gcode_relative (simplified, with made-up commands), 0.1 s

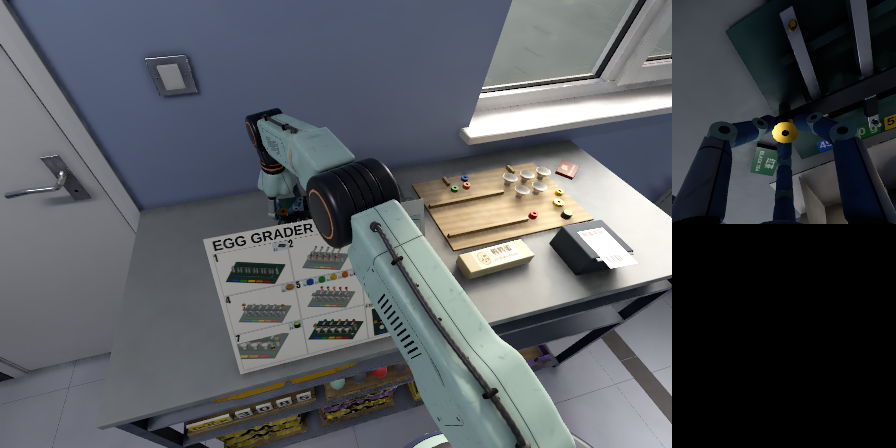R 670 173 79, -1 0 -100, -87 -49 1, 23, tips 0 -18 145, 17 11 145, -17 10 145. Base. Head -15 48. Camera 45 190 704, 65 -17 -74, -26 -97 0

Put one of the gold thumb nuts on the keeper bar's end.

G91 G1 X0.6 Y-1.2 Z-0.1 A0.0 B0.0 C11.2 S16.2
M100 (thumb) 0.0 -7.0 2.0
M100 (index) 8.0 6.1 5.0
M100 (middle) -9.0 3.9 3.0
